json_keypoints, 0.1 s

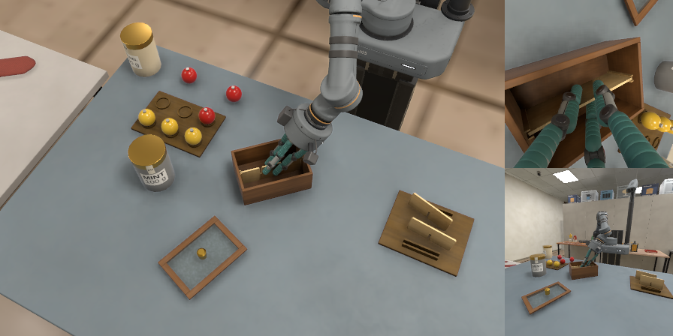R 574 -110 57, 36 -41 -84, 85 -22 47, 20. Base. Camera 1154 185 1142, -44 -27 -86, -45 89 -5
{"arm": {"points": [530.5, -60.8, 157.2, 556.2, -105.9, 47.1, 590.8, -114.6, 66.2]}, "base": [0.0, 0.0, 0.000]}

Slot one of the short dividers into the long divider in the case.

{"arm": {"points": [530.7, -60.9, 160.8, 556.2, -105.9, 50.6, 590.8, -114.7, 69.6]}, "base": [0.0, -0.2, 0.000]}
